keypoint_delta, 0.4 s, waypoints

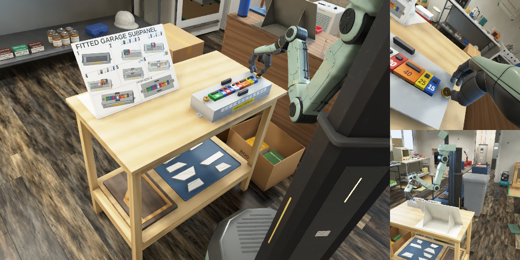R 382 708 1314, 0 100 1, -66 -1 75, 21, tips 15 43 146, 31 82 150, 8 83 149, -13 48 80. Base. Camera 797, 7 64 76, 99 -10 0

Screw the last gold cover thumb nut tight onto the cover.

R503502477521500491483500505t508480504i500500500r500500498 B500500500
